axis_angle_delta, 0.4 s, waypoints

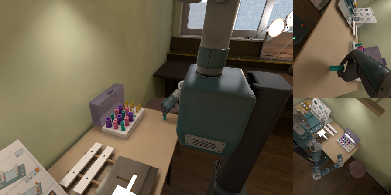R 256 -406 64, 38 -14 -92, 35 94 0, 7, tips 15 31 124, 16 63 125, 7 43 70, -10 40 62, -21 40 56. Base. Camera 66 455 687, 31 -81 -49, -94 -35 -1

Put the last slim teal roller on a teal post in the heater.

position: 7.4 2.5 3.2; rotation: 0.00 0.02 -1.00 12.5; gripper: 0.0; thumb: 0.1 0.4 -0.1; index: 0.0 -0.4 -0.1; middle: 0.0 0.0 -0.4; ring: 0.0 0.1 -0.4; little: 0.0 0.0 -0.2
base: 0.0 0.0 0.0
